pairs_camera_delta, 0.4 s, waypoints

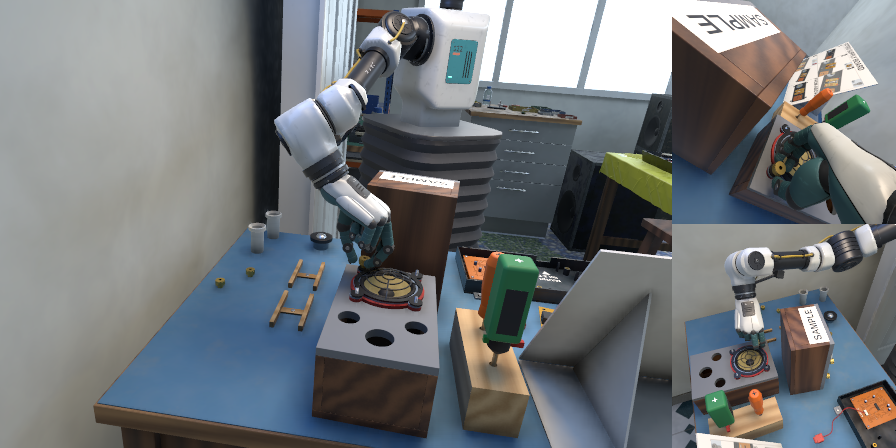R 42 54 742, -7 93 36, 96 16 -23, 15, tips 14 33 124, 24 65 126, 6 61 124, -10 41 56, -22 41 51. Base. Camera 456, 7 -93 -36

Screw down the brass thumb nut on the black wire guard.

position x=+1 y=-1 z=+1 rotation rx=+0.6 ry=-5.9 rz=-2.4 grip=-1 thumb thumb_x=+0 thumb_y=+0 thumb_z=+0 index index_x=+0 index_y=-2 index_z=+0 middle middle_x=+0 middle_y=+0 middle_z=+0 ring ring_x=+0 ring_y=+1 ring_z=+0 little little_x=+0 little_y=+0 little_z=+0 | base forward=+0 left=+0 turn_left=+0.0
